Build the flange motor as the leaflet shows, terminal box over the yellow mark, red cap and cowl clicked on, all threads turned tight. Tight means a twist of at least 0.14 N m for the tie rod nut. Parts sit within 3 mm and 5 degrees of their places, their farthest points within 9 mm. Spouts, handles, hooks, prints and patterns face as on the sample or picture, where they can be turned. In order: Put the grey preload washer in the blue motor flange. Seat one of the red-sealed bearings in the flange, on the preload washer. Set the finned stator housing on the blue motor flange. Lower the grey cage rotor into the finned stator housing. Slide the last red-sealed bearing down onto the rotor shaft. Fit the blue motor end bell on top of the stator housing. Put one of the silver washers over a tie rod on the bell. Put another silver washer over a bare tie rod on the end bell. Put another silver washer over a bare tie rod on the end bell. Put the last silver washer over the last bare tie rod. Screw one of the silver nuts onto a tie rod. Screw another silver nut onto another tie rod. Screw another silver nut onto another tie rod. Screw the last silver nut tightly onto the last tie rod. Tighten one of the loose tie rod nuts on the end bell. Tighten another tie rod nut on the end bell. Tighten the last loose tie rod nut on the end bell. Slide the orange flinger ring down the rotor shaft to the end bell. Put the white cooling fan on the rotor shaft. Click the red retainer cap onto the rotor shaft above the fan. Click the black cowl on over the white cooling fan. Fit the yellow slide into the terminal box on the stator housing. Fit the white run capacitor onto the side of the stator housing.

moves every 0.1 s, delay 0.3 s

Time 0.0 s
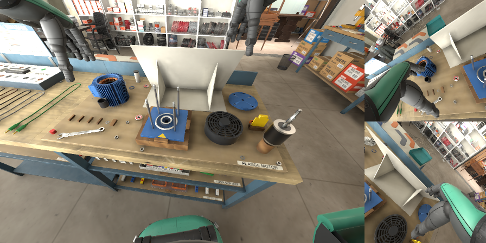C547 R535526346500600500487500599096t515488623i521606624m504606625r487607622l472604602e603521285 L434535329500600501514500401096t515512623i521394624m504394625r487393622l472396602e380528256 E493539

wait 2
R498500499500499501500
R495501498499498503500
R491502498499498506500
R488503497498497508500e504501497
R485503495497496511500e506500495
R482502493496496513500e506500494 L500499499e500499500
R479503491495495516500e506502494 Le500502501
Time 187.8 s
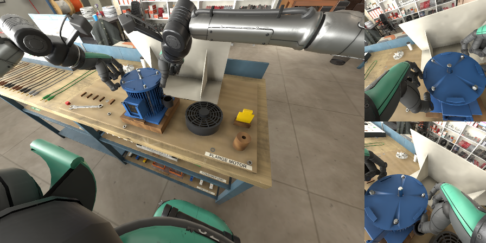C551 R475563348467595500498500600021t514523605i516574607m507544566r490542559l479541553e565518278 L440562347533594501502500400022t516479606i517427607m506457574r490460566l479461560e374546259 E521543

R506499500 L494500500t496504501
R504499500i500502500m500500506l500499504 Lt495505501
Rr500500502
Rl500500501
hold
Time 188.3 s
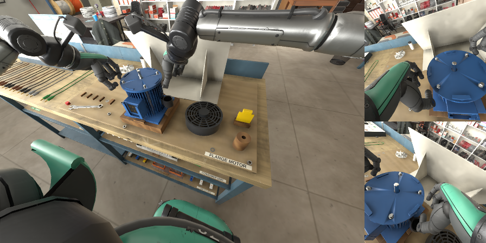C551 R478563348468595499497500600023t516520606i516574608m507543573r490540565l479539559e568518277 L436562347533594501502500400021t519478606i516427607m506457574r490460566l479461560e373547257 E521543

R500499500 L500499499
R500496500 L500496499
R500492500 L500492500
R500486499 L500486500
R500482499 L500482500
R500484500 L500484500
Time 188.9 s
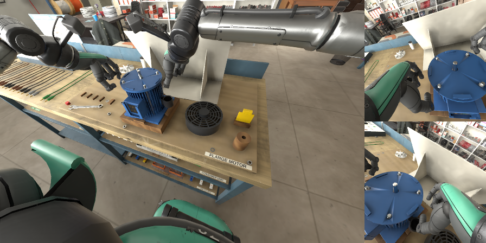C551 R479563348468595499497500600024t516520606i517574607m507543574r490540566l479539560e568518277 L436562347533595501502500400023t516480607i516426607m506457574r490460566l479461560e373547257 E521543

R500489500 L500489500
R500494500 L500494500
R500498500
hold
hold
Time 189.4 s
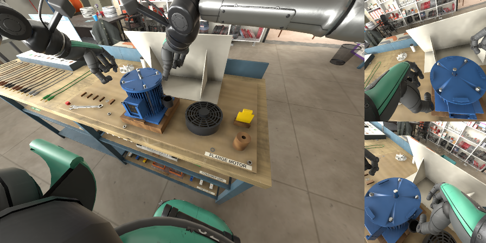C551 R479556348468595499497500600024t516520606i517574607m507543574r490540566l479539560e568515276 L436555347533595501502500400023t516480607i516426607m506457574r490460566l479461560e373545260 E521543

R504497499 L501496500500503501500t501495500i501505500
R510495498 L502492500501506502500
R520492495500501499500e517492492 L506490500501508503500i500505500
R528492490 L510490500501511504500t500498500i500504501
R537492482500502498500 L516491501501514505500t500498500
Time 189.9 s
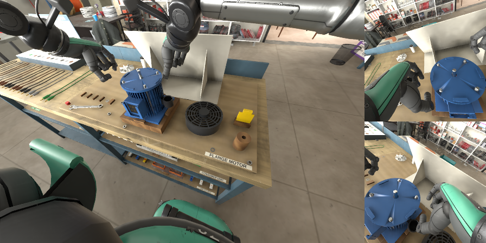C551 R480555347468595499497500600024t516520606i517574607m507543574r490540566l479539560e568515276 L436553347532595500500500400020t517478607i517429607m506457574r490460566l479461560e374545261 E521543

R542492475499502497500 L521494502502516505500t500498500i500502500
R545492472499502496500e538492475 L525498502502516505500t500499500
R546493471499502496500e536491472 L527500501501517505500t500498499i501504498m500500499r500500499l500500499
R546493471499502496500 L528500501501517506500t500499500i500501500m500499500r499500500l501500500
R546494471499502496500 L527502502501516506500t500499500i500499500
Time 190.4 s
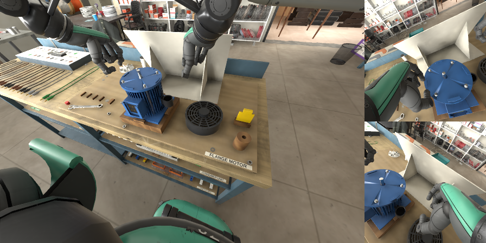C551 R497551339471596500500500600024t516520606i517574607m507543574r490540566l479539560e582512269 L443549348524597496476502403013t517473607i517434608m506457574r490460566l479461560e374540267 E521543

R545493472499502496500 L522502502502513504500m500500501
R545493472499502496500e530499463 L515505501501509502500
R545493471499502496500 L508511500501505501500r501500500
R545493471499502496500 L503517499
R546493472499502495500 L501519499500500500500
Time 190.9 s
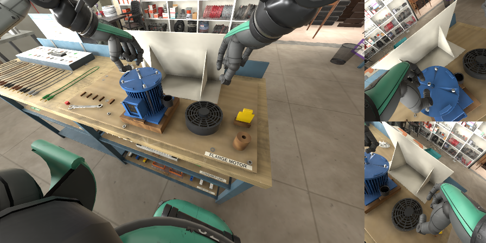C551 R521547324477597501505500600024t516520606i517574607m507543574r490540566l479539560e601510253 L456550348513599493451500413011t517472606i518434608m506456574r490460566l479461560e378533277 E521543

R546493472499502496500 L500518500
R546493472499502496500 L500515500
R546494471499502496500e514509454 L500512499
R545493471499502496500 L500511499
R546493472499502496500 L500513500i500500501
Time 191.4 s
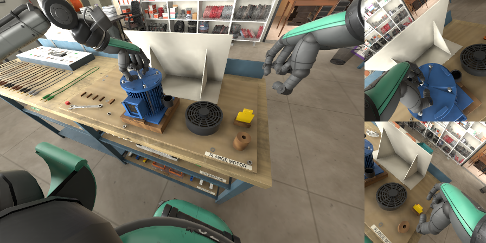C551 R546544310484599501509500600024t516520606i517574607m507543574r490540566l479539560e615513231 L457559349512599493449500414011t517472606i518434608m506456575r491460566l479461560e378534277 E521543

R546494473498502496500 L500514500
R546494474498503496500 L500515500
R545494475499503496500
R545494475499502496500 L500515501t500499502i500501501m500500499
R545493475499502496500 Lt500496501i500505500m500500497r500500498l500500498
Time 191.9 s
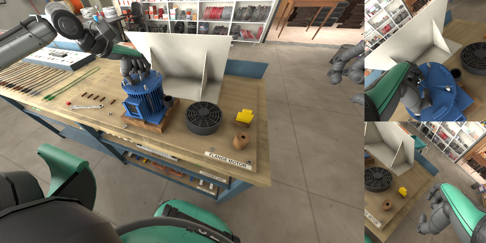C550 R570541295491600501513500599024t516520606i517574607m507543574r490540566l479539560e620521208 L458562349512599494449501414010t517471605i518434607m506456575r491460566l479461560e377535277 E521543

R543494476499502496500 Lt501492499i501508498r500500497l500500497
R538495479499502496500 Lm500500497
R531496483499502497500 L499513500t501496501m500500497r500500497l501500497
R521496489499501498500 Lt500500503i499499502m500500497r500500497
R513498495499501498500 Lt500505505i499495504m500500497l501499498
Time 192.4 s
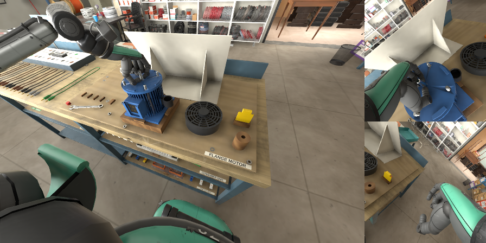C551 R594538281497600501517499599024t516520606i517574607m507543574r490540566l479539560e618530189 L458562349512599494449501414002t518466602i519440604m506457572r491460564l479461557e377535277 E521543

R506499499 Lr499499498l500499499
Lm500500501r499499500l499499501
Li499496504m500500503r499499502
Lm500500503r500500503l500501503
hold
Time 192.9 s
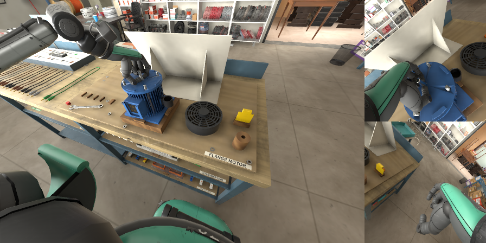C551 R603536275500600500519500598024t516520606i517574607m507543574r490540566l479539560e616533182 L458562349512599494449501414001t518465602i519440604m506456568r490460560l479460554e377535277 E521543

hold
R499500504
R499500505 Lm500500502r500500501
R499500505
hold
hold
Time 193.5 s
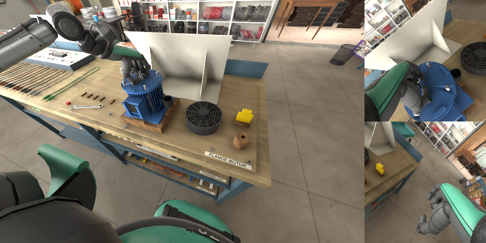C551 R602536276500600500519500598024t516520606i517574607m507543574r490540566l479539560e616533182 L458562349512599494449501414001t518465602i519440604m507457571r490460563l479461558e377535277 E521543

hold
L499508501
L499503501
L499492501
L500480500
L500469500t500503501
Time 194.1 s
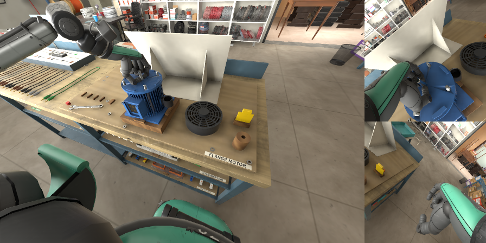C551 R602536276500600500519500598024t516520606i517574607m507543574r490540566l479539560e617532183 L457562349512599494448501414002t518465603i519439605m507457572r490460564l479461558e377535277 E521543

L500468499t500502500i500498500m500500502r500500502l500500502
L500476499
R500500500 L500486500
L500494501
hold
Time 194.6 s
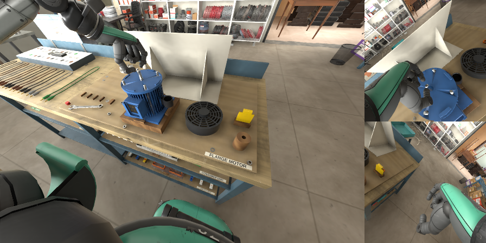C551 R602536276500600500519500598024t516520606i517574607m507543574r490540566l479539560e617532182 L457550349512599493449500414010t518471606i518435608m507457574r490460565l478461559e378532279 E521543

hold
hold
L503501497500502500500
L508503493500504500500
L516507487501508500500
L523510482502512501500
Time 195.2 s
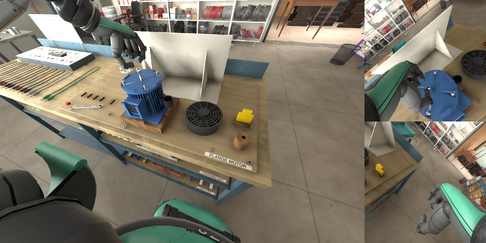C551 R602536276500600500519500598024t516520606i517574607m507543574r490540566l479539560e617532182 L458548349512599493448500414010t518471606i518434607m507457574r490460566l478461560e379531280 E521543

L530512477502516501500
L534513473502518501500
L535514472502519501500
L535514472502519500500
L535514472501519500500
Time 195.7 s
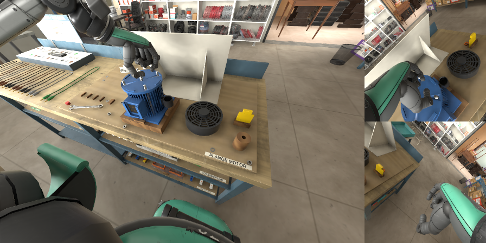C551 R602536276500600500519500598024t516520606i517574607m507543574r490540566l479539560e617532182 L469552340509599493432501427010t518471606i518434607m507457574r490460566l478461560e380531281 E521543

L534514473501519500500
L533515474502519501500
L532517474502518501500e515491517
L531519475502518500500e516491518
L531520475502518500500
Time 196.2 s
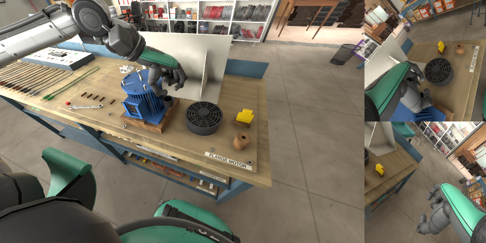C551 R602536276500600500519500598024t516520606i517574607m507543574r490540566l479539560e617532182 L487560326505600494411502455010t518471606i518434607m507457574r490460566l478461560e384528288 E521543

L531523475501518500500
L531525475502518500500
L530528476502518500500
L529528477502518500500
L525526480502517500500e529500520
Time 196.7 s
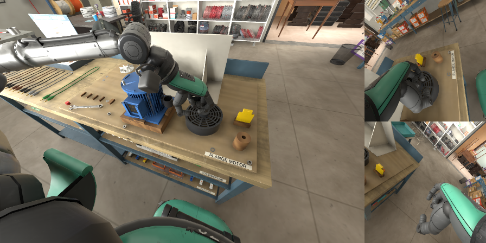C551 R602536276500600500519500598024t516520606i517574607m507543574r490540566l479539560e617532182 L504571312502600496401501486010t518471606i518434607m507457574r490460566l478461560e394524300 E521543

L521523483501514500500
L514519489501509500500
L507518493501505500500
L503514497
L501512499500501500500
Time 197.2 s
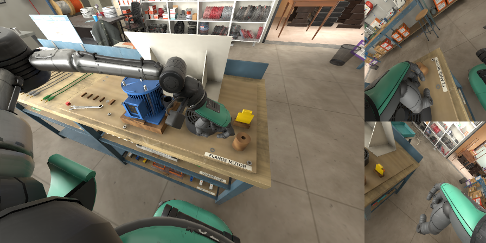C551 R602537276500600500519500598024t516520606i517574607m507543574r490540566l479539560e617532182 L518586301500600499401500517010t518471606i518434607m507457574r490460566l478461560e411525312 E521543

hold
L500502500
hold
hold
L500504500
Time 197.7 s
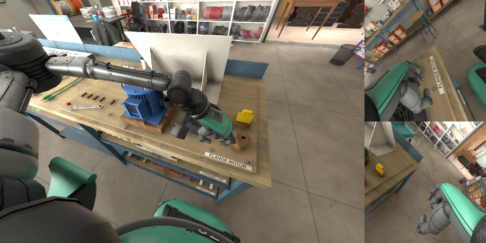C551 R602537276500600500519500598024t516520606i517574607m507543574r490540566l479539560e617532182 L519591301500600500402500519010t518471606i518434607m507457574r490460566l478461560e413527313 E521543

L501509500
L502516501
L502522501
L501522501e505506503
L501518501
L500513500
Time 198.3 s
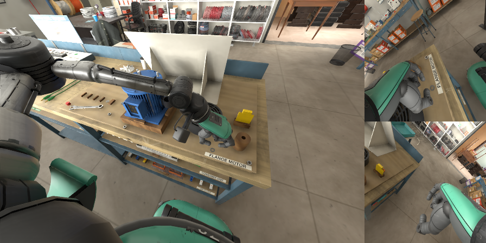C551 R602537276500600500519500598024t516520606i517574607m507543574r490540566l479539560e617532182 L519596301499600500402499519010t518471606i518434607m507457574r490460566l478461560e414529314 E521543

L500509499
L500505500
hold
Li499500501
Lt499501500
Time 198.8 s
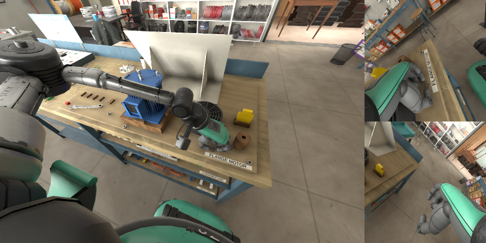C551 R602536276500600500519500598024t516520606i517574607m507543574r490540566l479539560e617532182 L520603301500600500402500519010t518471606i518435607m507457574r490460566l478461560e416531315 E521543

hold
Li499499502
L499501501t500498501i500501502
Lt500496500i500504501
Lt500495500
Li500505500
Li500505500
Lt500498500
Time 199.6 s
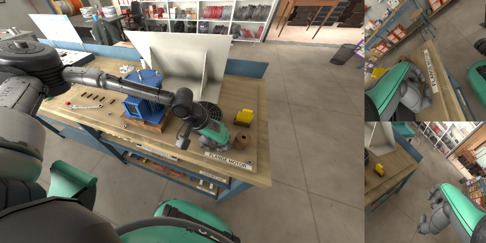C551 R602536276500600500519500598024t516520606i517574607m507543574r490540566l479539560e617532182 L520603301500600500402500519008t517469606i518436608m507457574r490460566l478461560e416532315 E521543

Li500505500
Lt500498500
Lt500497500i500505500
Lt500501499i500501499
Lt501498498i501503498m500500497r500500498l501500498
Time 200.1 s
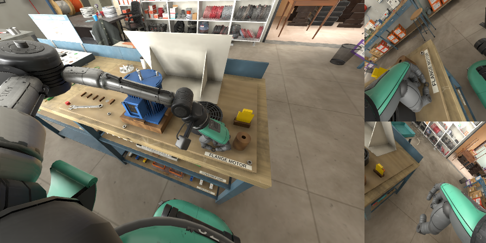C551 R602536276500600500519500598024t516520606i517574607m507543574r490540566l479539560e617532182 L520603301500600500402500519002t517466606i518440608m507457574r490460566l478461560e416532315 E521543

Lr500500497
Lm500500497r500500497l501500497
Li500504499m500500497r500500497
Lm500500497r500500497l500500497
L499501500m500500497r500500497
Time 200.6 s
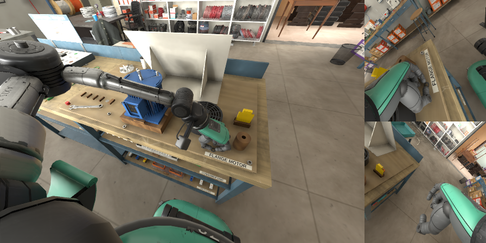C551 R602536276500600500519500598024t516520606i517574607m507543574r490540566l479539560e617532182 L520603301500600500402500519002t518466606i519440607m507457572r490460564l479461558e416532315 E521543

Lm500500497r500500497l500499498
hold
L499497500t500497499m500500497r500499498l500499498
L498491500
L498483501
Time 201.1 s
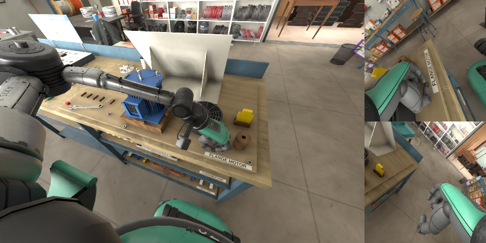C551 R602536276500600500519500598024t516520606i517574607m507543574r490540566l479539560e617532182 L520603301500600500402500519002t518466606i518441607m507456567r490460560l479460554e416532315 E521543

L497479503500499500500m500499500r499498499l500499500
L494479506500496500500t500498499i500502499m500499501r499499500
L489478511500492500500m500500502r500500501l500500501
L482475517500487500500m500500502r500500502l501501502
L477471522500484500500r500500502e473490482
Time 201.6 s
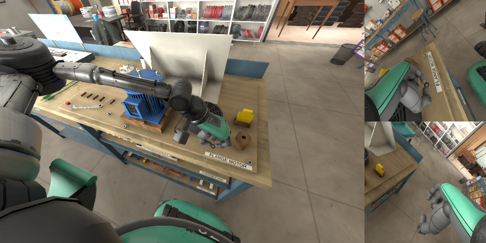C551 R602536276500600500519500598024t516520606i517574607m507543574r490540566l479539560e617532182 L519596302500600500402500518002t517466606i518441608m507456565r490458558l478459552e414530314 E521543

L475469525500483500500e473490480
L473468526500482501500
L473467527500482501500t500497499m500500501
L473468527500482501500i500503499
L473470528500482500500t500496498m500500499r500500499l500500499
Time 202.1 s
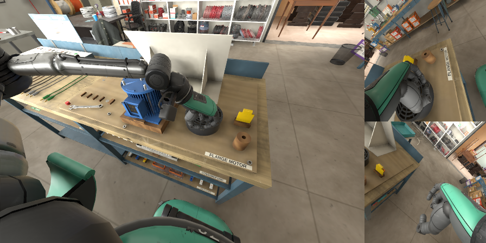C551 R602536276500600500519500598024t516520606i517574607m507543574r490540566l479539560e617532182 L508582312500600500400500492002t517466606i518441608m507456567r490458560l479460554e402526306 E521543

L473472529500482500500i501504498r500500498
L472474531500482501500m500500498r500499498l500499498
L471475533500482501500
L470477535500481501500m500500499r500499499
L470479535500481500500
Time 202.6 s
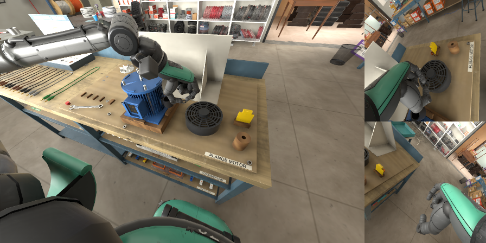C551 R602536276500600500519500598024t516520606i517574607m507543574r490540566l479539560e617532182 L492565329500600500410500457002t517466606i518441608m507456566r490458559l478459553e389525295 E521543

L470481536500482500500
L471483536501483501500
L475485532501484501500e501496499
L479487526500487501500t501496498e500494499
L484493519500490500500t501497499
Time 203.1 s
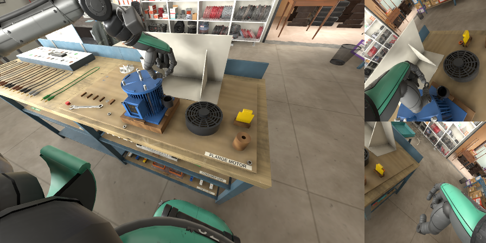C551 R602536276500600500519500598024t516520606i517574607m507543574r490540566l479539560e617532182 L477555346501600499427500432002t517466606i519441608m507456565r490457558l478459552e386526291 E521543

L490499513501494500500t500498499i500503499m500500501r500501501l500500501
L495506506501497501500t500498499m500500502l500501501
L498508502r500501502l501501502
L500506500
L500502500500500500500
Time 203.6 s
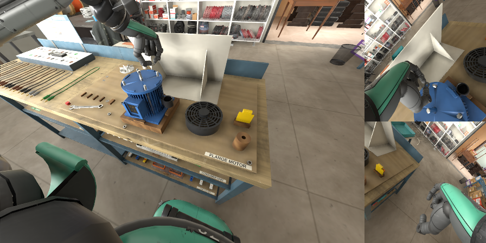C551 R602536276500600500519500598024t516520606i517574607m507543574r490540566l479539560e617532182 L468551357500600500441500419002t517466606i518441608m507456566r490458558l478459553e386525291 E521543

hold
hold
L503503498
L506506497
L506508497
L504508498
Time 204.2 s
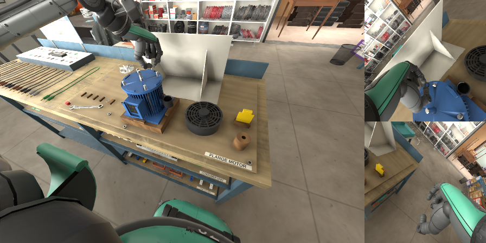C551 R602536276500600500519500598024t516520606i517574607m507543574r490540566l479539560e617532182 L468553357500600500441500419002t517466606i518441608m507456567r490459560l479460554e386525291 E521543

L502505499
hold
hold
L500502500
L500504500
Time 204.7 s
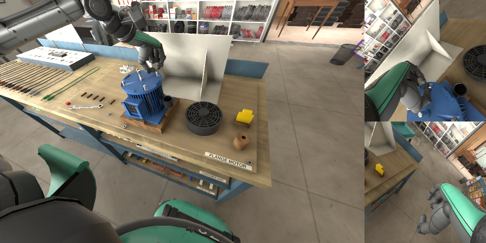C551 R602536276500600500519500598024t516520606i517574607m507543574r490540566l479539560e617532182 L470557356499600500441500419002t517466606i518441608m507456567r490459560l479460554e386526291 E521543

L500505500
L500505500
L500506500
L500507499
L500505499
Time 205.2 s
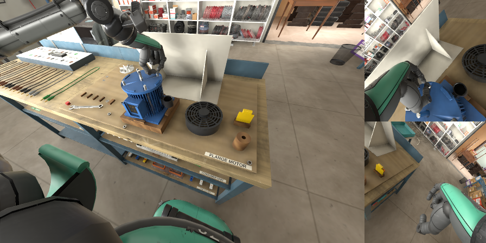C551 R602536276500600500519500598024t516520606i517574607m507543574r490540566l479539560e617532182 L471558356500600500441500419002t517466606i518441608m507456567r490459560l479460554e386526291 E521543

hold
hold
L500500500i500502499m500500501
L500500500t500499500i500501500
Lt500501500i500499500m500500499
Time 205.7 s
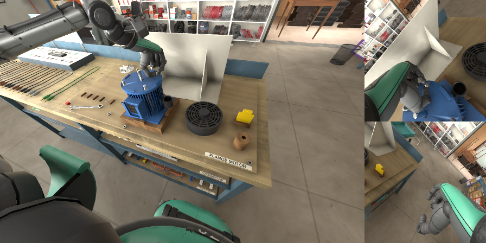C551 R602536276500600500519500598024t516520606i517574607m507543574r490540566l479539560e617532182 L470560356499600500441500419002t517466606i518441608m507456567r490459560l479460554e386527291 E521543

Lt500502500m500500499
Lt500503500i500497500
Lt500506501i499493500m500500504r500500502l500500502
Lt500504500m500501505l500501504
Lt500503500m500500505r500500502l500501504
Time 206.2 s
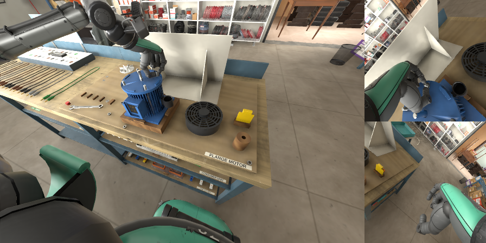C551 R602536276500600500519500598024t516520606i517574607m507543574r490540566l479539560e617532182 L470561356499600500441500419004t517467606i518440608m507456567r490459560l479460554e386527291 E521543

Lm499500504r500500502
Lr500500502
L500499500r500500502l500500501
L500496500r500500502
L500491500
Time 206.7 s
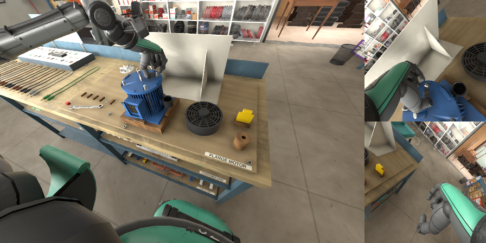C551 R602536276500600500519500598024t516520606i517574607m507543574r490540566l479539560e617532182 L470560356499600500441500419012t517472606i517434608m506456573r490459563l479461559e386527291 E521543

L500485500r500501501
L500481500
L500483499
L500488500
L500494500
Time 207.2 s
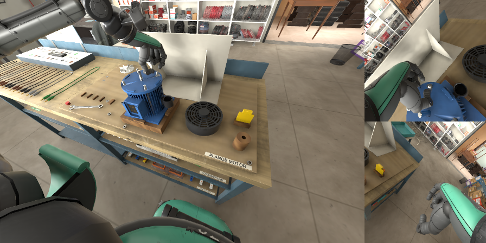C551 R602536276500600500519500598024t516520606i517574607m507543574r490540566l479539560e617532182 L470556356500600500441500419012t517472606i517434608m506456574r490459566l478461559e386526291 E521543

hold
hold
hold
L498498497
L494496494500499500500
L488492489
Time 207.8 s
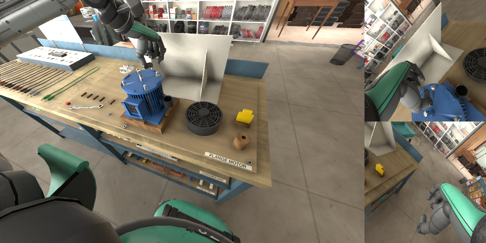C551 R602536276500600500519500598024t516520606i517574607m507543574r490540566l479539560e617532182 L471552356500600500441500419012t517472606i517434608m506456574r490460566l478461559e387525292 E521543

L483488484500498500500
L478484479500497500500
L474481475500497500500
L472480472500497500500
L472480472499497500500
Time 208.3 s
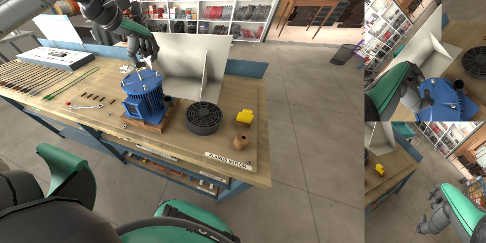C551 R602536276500600500519500598024t516520606i517574607m507543574r490540566l479539560e617532182 L465548351500600500443500418012t517472606i517434608m506456574r490460566l478461559e384526288 E521543

L475483476499497500500
L480486481
L487490487499499501500
L492494492
L496497497
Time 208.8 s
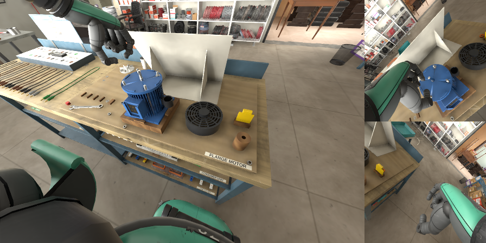C551 R602536276500600500519500598024t516520606i517574607m507543574r490540566l479539560e617532182 L451538337501600501448501415012t517472606i517434608m506456574r490460566l478461559e377532277 E521543

L499499499500500500500
hold
L500500500
hold
B500504500
B499511500
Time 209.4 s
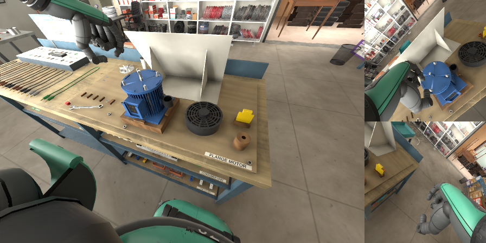C551 R602536276500600500519500598024t516520606i517574607m507543574r490540566l479539560e617532182 L448536334500600500449500414012t517472606i517434608m506456574r490460566l478461559e376534274 E521543

B499519500
B498526500
B498534500
B497540499
B497546499
B497550500
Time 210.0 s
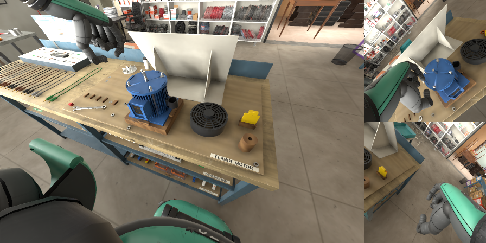C551 R602536276500600500519500598024t516520606i517574607m507543574r490540566l479539560e616532182 L448536334500600500449500414012t517472606i517434608m506456574r490460566l478461559e376533274 E521543

B497554500
B496556500
B496558499
B496558500
B497557500
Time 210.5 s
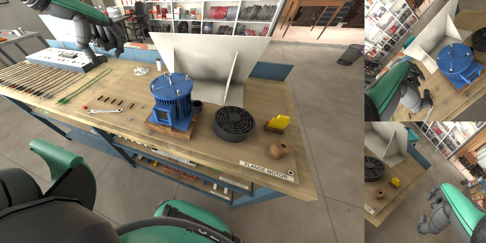C551 R602536276500600500519500598024t516520606i517574607m507543574r490540566l479539560e616532182 L448536334500600500449500414012t517472606i517434608m506456574r490460566l478461559e376533274 E521543

B497555500
B497553499
B497549499
B497543500
B497537500
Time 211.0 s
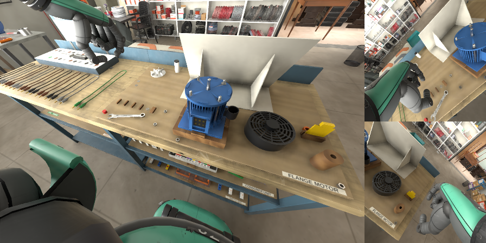C551 R602536276500600500519500598024t516520606i517574607m507543574r490540566l479539560e617532182 L448536334500600500449500414012t517472606i517434608m506456574r490460566l478461559e377533274 E521543

B498531500
B499524500
B499517500
B499509500
hold
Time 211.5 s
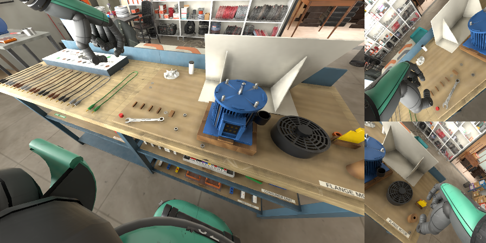C551 R602536276501600500519500598024t516520606i517574607m507543574r490540566l479539560e617532182 L448536334500600500449500414012t517472606i517434608m506456574r490460566l478461559e377534274 E521543

hold
hold
hold
hold
hold
